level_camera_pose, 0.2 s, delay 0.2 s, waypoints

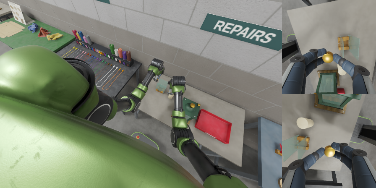R 262 740 424, -2 100 -7, -25 -7 -97, 14, tips 0 -17 145, 12 14 146, -12 15 146. L 159 740 567, -4 100 -5, 69 7 72, 14, tips 0 16 144, 12 -14 145, -12 -16 146. Base. Camera 1018, 0 88 48, 100 0 0
R566685356498600493475493403014t500500500i500500500m500500500 L540685392496600495569507572014t500500500i500500500m500500500 B500500500

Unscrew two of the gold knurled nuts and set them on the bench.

R567685355498600494475493404000t500513495i500492497m500488496 L541684391495600495569507572000t500488495i500508497m500511496 B501507517
